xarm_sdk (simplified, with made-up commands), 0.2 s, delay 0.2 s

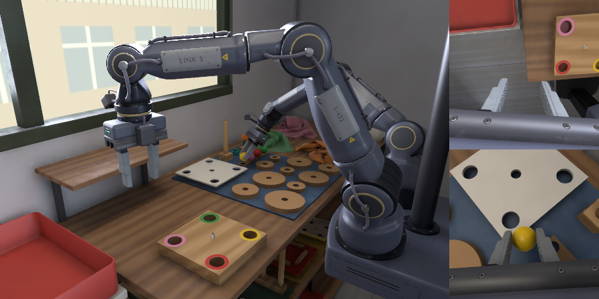R 675 -226 77, 34 46 -82, 81 -59 0, 35. L 432 519 310, 0 0 -100, -18 -98 0, 50. Base. Camera -84 923 591, 57 -75 -34, -80 -60 0
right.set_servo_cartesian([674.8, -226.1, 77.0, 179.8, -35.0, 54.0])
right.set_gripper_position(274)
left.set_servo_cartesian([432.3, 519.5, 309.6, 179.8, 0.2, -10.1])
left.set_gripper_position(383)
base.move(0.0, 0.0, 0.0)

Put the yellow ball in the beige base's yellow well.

right.set_servo_cartesian([611.4, -139.4, 96.4, 180.2, -34.8, 57.5])
right.set_gripper_position(198)
left.set_servo_cartesian([432.5, 519.4, 309.5, 179.8, 0.2, -10.1])
